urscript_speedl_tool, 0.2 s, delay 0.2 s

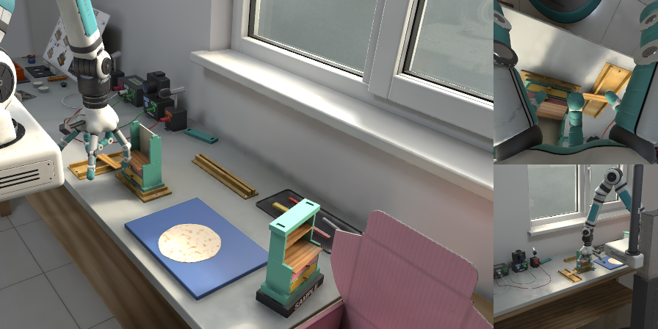R -338 604 1110, 0 100 0, -8 0 100, 123, tips 0 -121 126, 110 -35 131, 39 53 147, 13 -17 94, -62 -20 147. Base. Camera 1461, 3 47 88, 100 -7 0

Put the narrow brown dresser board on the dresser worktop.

speedl(in_tool([-0.008, 0.004, 0.000, 0.00, 0.00, 0.00]), a=5)
rq_move(57)
set_thumb([0.000, 0.000, 0.000])
set_index([0.000, 0.000, 0.000])
set_middle([0.000, 0.000, 0.000])
set_ring([0.000, 0.000, 0.000])
set_little([0.000, 0.000, 0.000])
set_base([0.000, 0.000, 0.00])
